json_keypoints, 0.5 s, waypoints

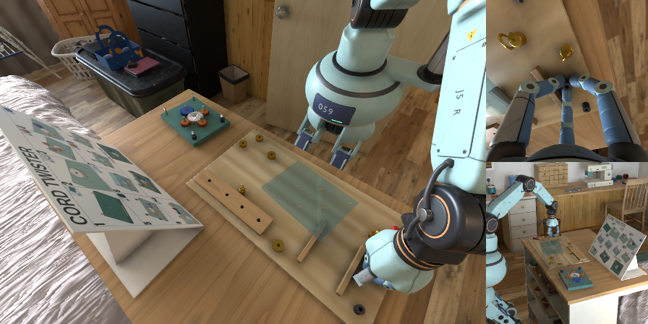R 505 297 823, 1 1 -100, 84 54 1, 10, tips 0 -13 146, 12 7 146, -11 7 146. Base. Camera 741 173 1306, -47 -42 -78, -64 76 -2
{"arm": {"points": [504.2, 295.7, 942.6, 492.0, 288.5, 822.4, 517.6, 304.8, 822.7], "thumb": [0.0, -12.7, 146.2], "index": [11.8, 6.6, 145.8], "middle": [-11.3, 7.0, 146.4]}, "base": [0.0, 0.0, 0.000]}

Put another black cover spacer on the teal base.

{"arm": {"points": [503.8, 294.8, 976.1, 495.9, 290.4, 856.0, 512.8, 301.2, 856.2], "thumb": [0.0, -2.0, 141.4], "index": [0.3, 0.0, 139.2], "middle": [1.8, -0.9, 138.6]}, "base": [-0.7, 0.0, 0.000]}
